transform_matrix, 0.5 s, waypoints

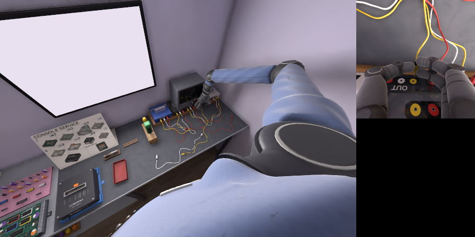R 721 -620 70, 8 5 -100, -3 100 4, 2, tips 0 -13 159, 15 10 161, -15 13 162. Base. Head -29 52. Camera 123 -47 927, 54 -29 -79, -48 -88 0
matrix: -0.997 -0.029 0.077 0.721 -0.025 0.999 0.046 -0.620 -0.078 0.044 -0.996 0.070; gripper: 0.002; thumb: 0.000 -0.013 0.159; index: 0.015 0.010 0.161; middle: -0.015 0.013 0.162
base: 0.000 0.000 0.000
head: -0.499 0.901

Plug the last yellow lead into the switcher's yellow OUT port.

matrix: -0.995 -0.004 0.099 0.732 0.001 0.999 0.052 -0.622 -0.099 0.052 -0.994 0.071; gripper: 0.001; thumb: 0.000 0.005 0.147; index: 0.015 -0.005 0.152; middle: -0.015 -0.005 0.152
head: -0.501 0.900
